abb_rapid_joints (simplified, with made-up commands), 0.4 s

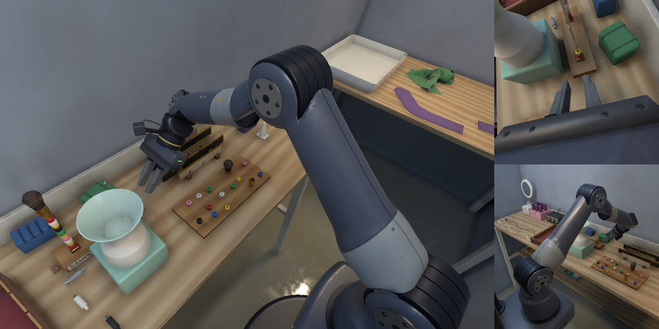R joints 12 60 60 -135 -71 -115, 644 31 93, 8 66 -74, 99 -12 1, 23. Torso joints 512. Base. Camera 225 267 659, 33 -59 -73, -82 -56 8
MoveAbsJ [11.7,60.0,60.1,-135.2,-70.8,-114.7], v10, fine, tool0;
g_MoveTo 23.1;
Set_torso [511.7];
Set_base [0.0,0.0,0.0];

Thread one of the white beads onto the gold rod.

MoveAbsJ [20.8,52.8,77.2,-131.8,-62.8,-121.3], v300, fine, tool0;
Set_base [0.0,0.2,0.0];
